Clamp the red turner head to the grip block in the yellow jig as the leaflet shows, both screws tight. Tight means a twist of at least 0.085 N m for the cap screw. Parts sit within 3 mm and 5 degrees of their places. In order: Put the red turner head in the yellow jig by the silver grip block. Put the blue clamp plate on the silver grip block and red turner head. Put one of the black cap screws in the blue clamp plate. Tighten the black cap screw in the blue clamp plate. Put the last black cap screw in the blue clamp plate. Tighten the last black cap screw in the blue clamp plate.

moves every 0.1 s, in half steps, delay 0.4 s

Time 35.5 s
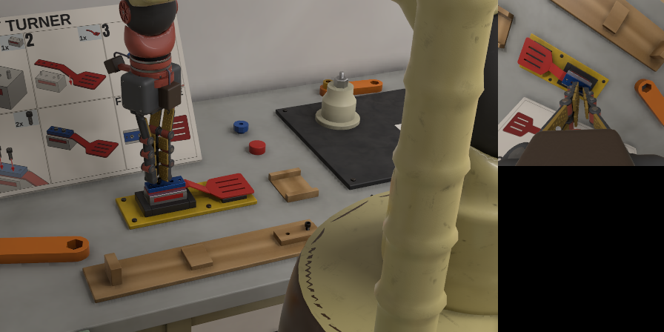C530 R467676544500600500438500422008e504527486

hold
hold
hold
hold
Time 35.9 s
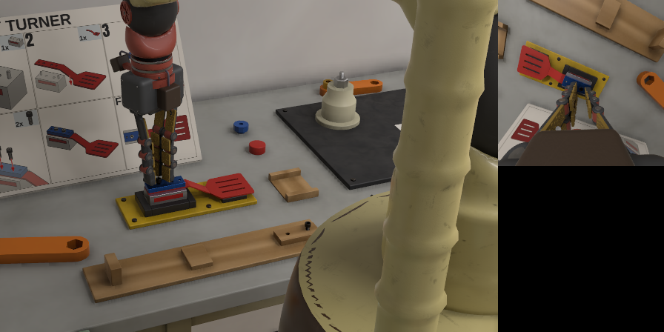C530 R467676544500600500434500425016e505527486

R501498498
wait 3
R500496494500450500500
R499494491500402500500
R499494491499382502500
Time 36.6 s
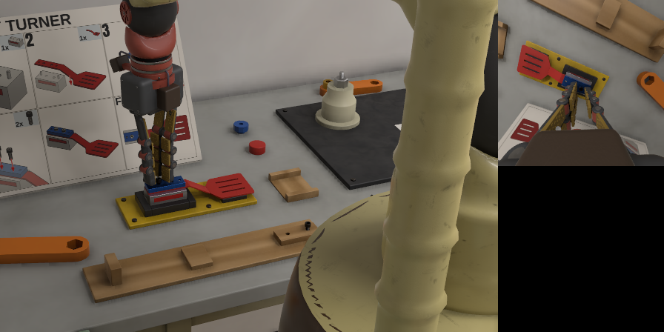C530 R467676544500600500434500425016e504527486

R499496491499380502500
R501498492499380502500
R503496492500380500500
R506496494500380500500
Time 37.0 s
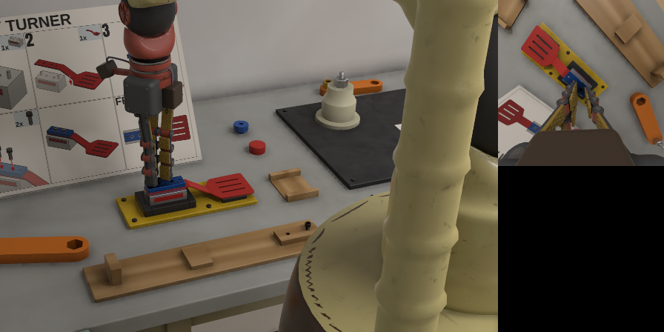C530 R466676543500600500484500401016e504526485

R506496494499378502500
R508498494499378502500
R508496494499380502500
R508496496500380500500
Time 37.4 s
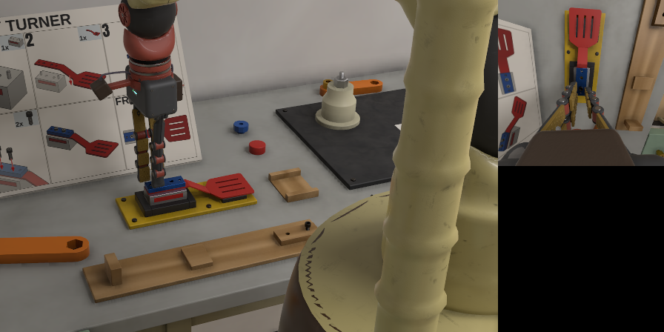C530 R467676542500600501566500425016e504525484

R506496500500380500500
R508498501500380500500
R508496503500380500500
R508496503500380500500
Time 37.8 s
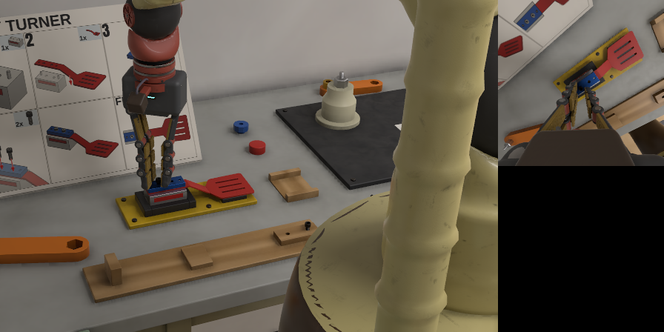C530 R468676541499600500600501493016e505525484

R505496504499380502500
R505498504499378502500
R502496505500378500500
R501496504500380500500
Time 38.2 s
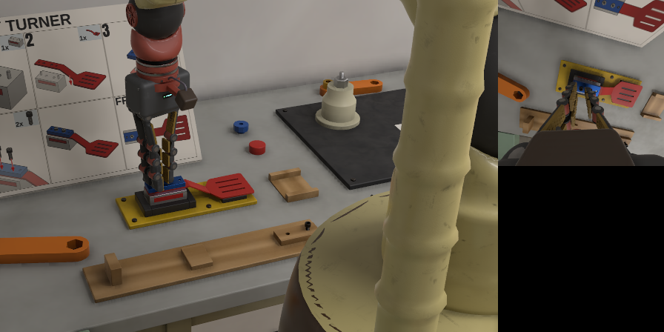C530 R469676542500600500569500572016e506525485

R498496506500380500500
R498498506500380500500
R497496503499380502500
R496496501499380502500
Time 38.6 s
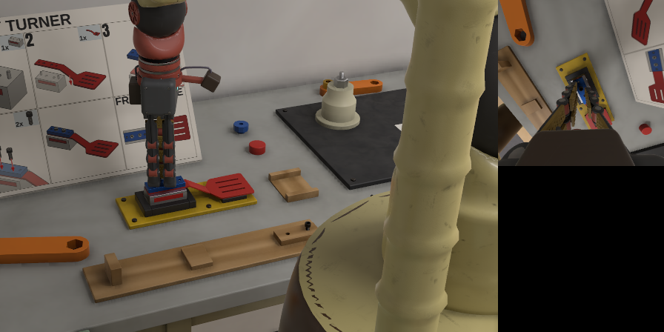C530 R470676543500600499487501599016e506525485

R496496501499380502500
R494496498500380500500
R494496498502388501484
R496498499501428503500
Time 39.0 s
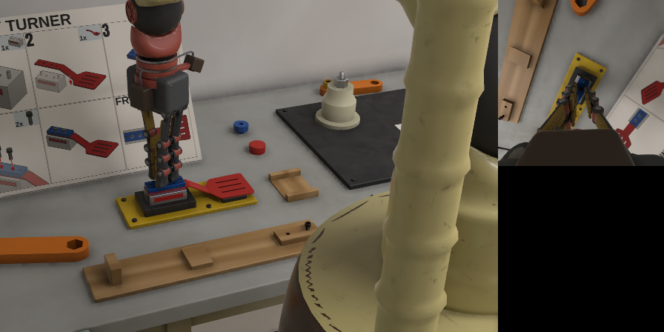C530 R469676544500600499416501553016e506526486

R501498498499472502500
hold
hold
hold
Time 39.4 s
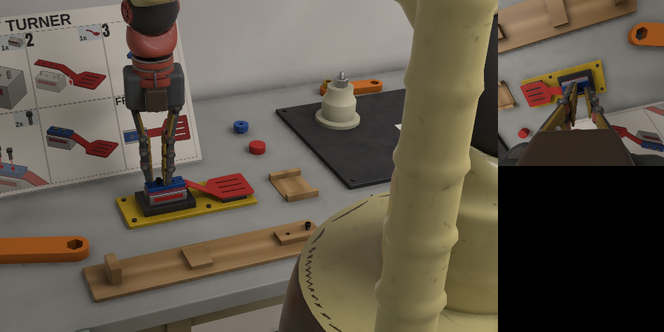C530 R467676544501600500403501475016e505527486

hold
hold
R501496498500508500500
R503496497501550498500
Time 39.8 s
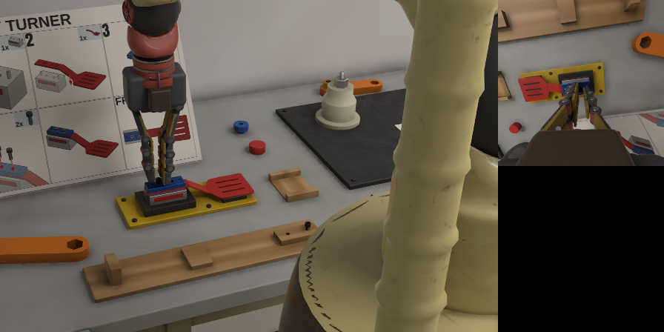C530 R467676544500600500405500469010e505527486

R507496498501594498500
R508496496500616500500
R508496496500620500500
R508496494501620498500
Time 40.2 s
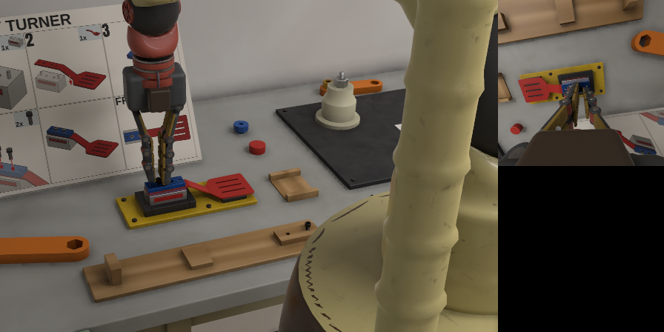C530 R467676544500600500403500475009e505527486

R506496494501620498500
R505496493501620498500
R503496492500620500500
R501496492500620500500
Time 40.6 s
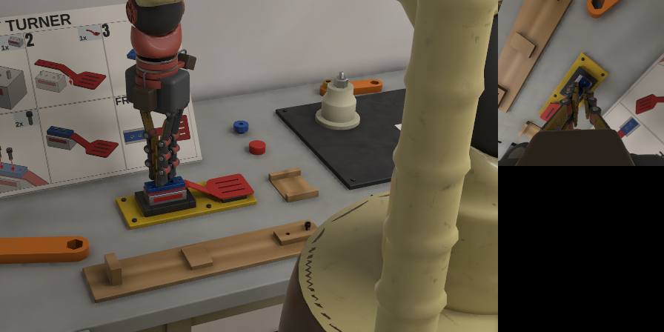C530 R469676544500600500417500556009e506526486

R501496492500620500500
R499496491501620498500
R498496493500620500500
R496496494500622500500
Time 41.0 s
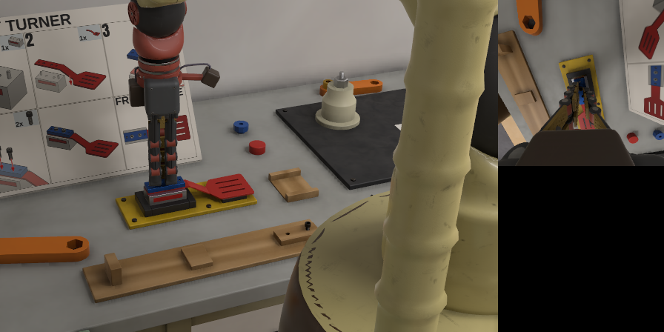C530 R470676543500600500501500600009e506525485

R496496494500622500500
R495496496500620500500
R495496496500620500500
R494496498500620500500
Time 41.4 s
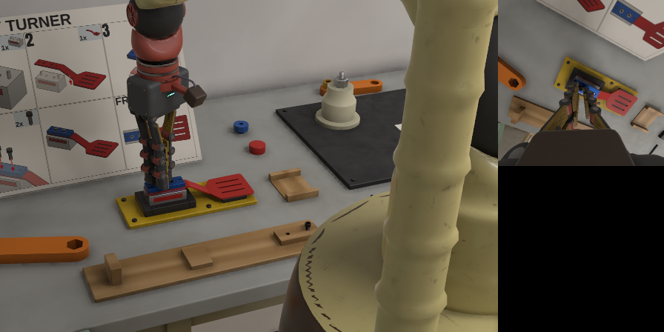C530 R469676542500600500570500571009e506525485

R494498500501620498500
R496496501503620499500
R497496503502620501500
R497496503502620501500
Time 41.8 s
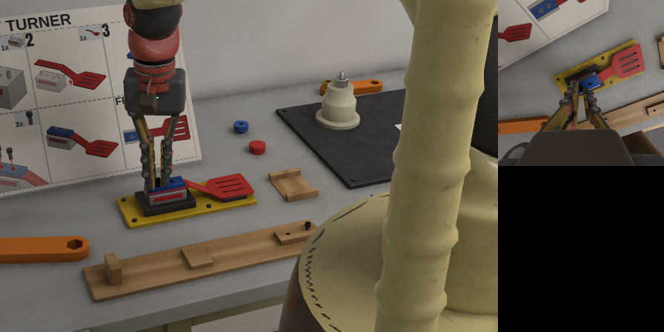C530 R468676541500600500600500490009e505525485

R498496506500622500500
R501496504501620498500
R502496505503620499500
R502498505503620499500
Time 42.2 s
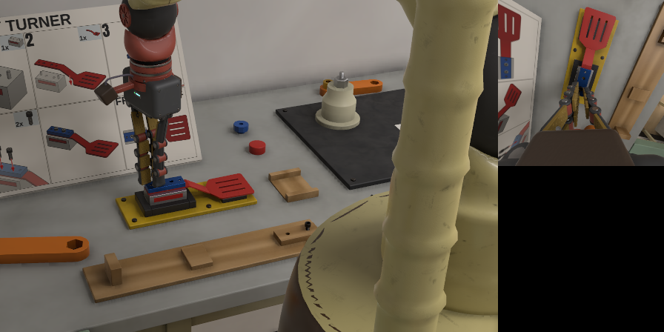C530 R467676542500600500556500417009e504526484

R505496504502612501514
R504496501500572500507
R502496501500528500500
hold
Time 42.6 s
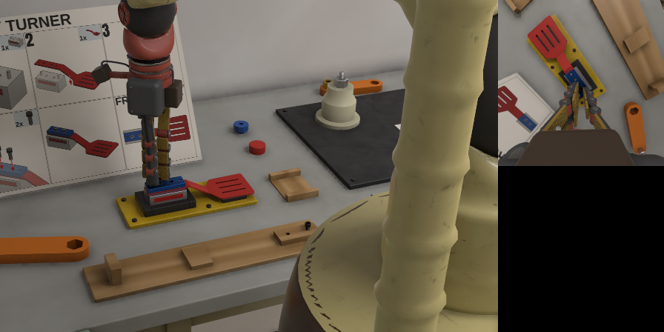C530 R466676543500600500471500404009e504526485

hold
R501498496
hold
hold
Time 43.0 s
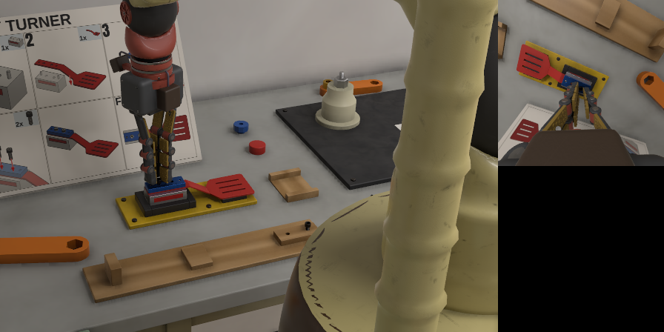C530 R467676544500600500434500425011e505527486

hold
R501496496500450500500
R500496494500402500500
R499496491500382500500
R499496491499380502500
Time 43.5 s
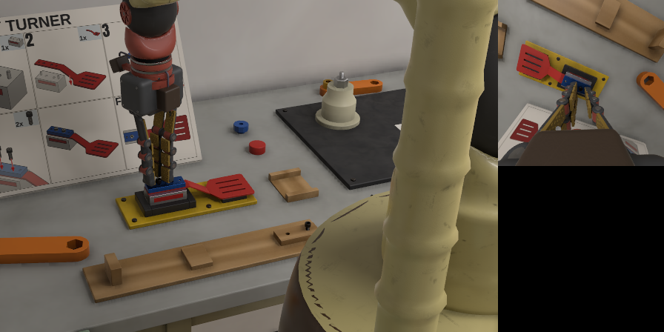C530 R467676544500600500434500425016e504527485

R501496492499380502500
R505496493499380502500
R505496493500378500500
R506496494500378500500
